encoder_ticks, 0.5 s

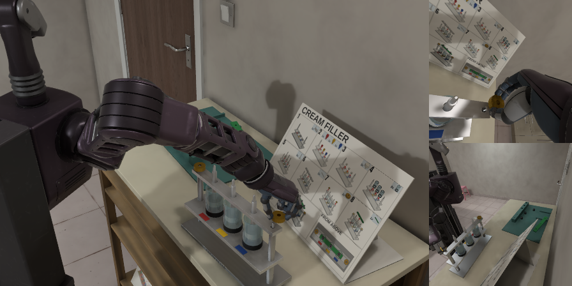R joints 40 145 -76 132 -117 30 -103, 185 -515 221, 0 1 -100, 58 -81 -1, 21, tips 12 22 104, 19 56 105, 4 56 105, -8 36 47, -19 35 43. Torso joints 707. Base. Camera -552 -745 862, 76 39 -52, 46 -89 -1
2499,3700,1186,3553,720,2393,876,21,12,22,104,19,56,105,4,56,105,-8,36,47,-19,35,43,707,0,0,2048

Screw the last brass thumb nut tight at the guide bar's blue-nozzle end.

2528,3681,1218,3607,672,2557,1063,7,14,46,95,18,43,101,5,44,100,-8,36,47,-18,36,43,706,0,0,2048
